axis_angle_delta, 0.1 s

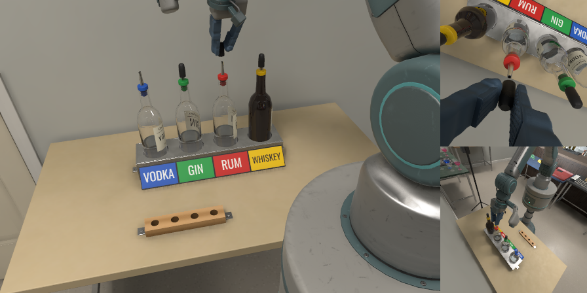R 685 113 368, 30 5 -95, -10 100 2, 16. Base. Camera -203 285 717, 79 -14 -60, -21 -98 -5

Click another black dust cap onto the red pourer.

position: 0.0 0.0 -0.4; rotation: -0.69 0.34 -0.64 0.1; gripper: 1.0
base: 0.0 0.0 0.0
